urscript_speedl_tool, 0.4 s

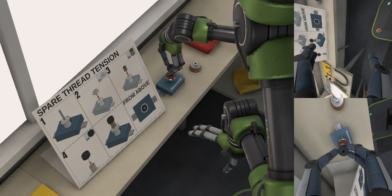R 56 1248 1204, 1 100 0, 61 -1 -79, 21, tips 0 -20 145, 12 18 146, -12 19 147. L 157 1162 783, -43 82 38, 62 57 -54, 126, tips 0 75 145, 12 -74 147, -12 -74 147. Base. Camera 1349, -2 76 65, 100 2 0

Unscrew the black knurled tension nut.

speedl(in_tool([0.003, 0.003, 0.000, 0.00, 0.00, 1.78]), a=5) # right
rq_move(201) # right
set_thumb([0.000, -0.004, 0.000]) # right
set_index([0.000, 0.007, 0.000]) # right
set_middle([0.000, 0.007, 0.000]) # right
speedl(in_tool([0.000, 0.000, 0.000, 0.00, 0.00, 0.00]), a=5) # left
rq_move(0) # left
set_thumb([0.000, 0.000, 0.000]) # left
set_index([0.000, 0.000, 0.000]) # left
set_middle([0.000, 0.000, 0.000]) # left
set_base([0.000, 0.000, 0.000])
